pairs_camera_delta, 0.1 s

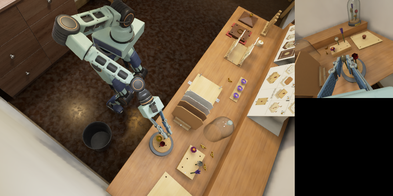R 92 167 889, 49 82 29, -74 57 -35, 19. Base. Camera 991, 11 -42 -90

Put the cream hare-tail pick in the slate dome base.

position x=-1 y=+3 z=+5 rotation rx=+0.0 ry=+0.0 rz=-0.1 grip=-5
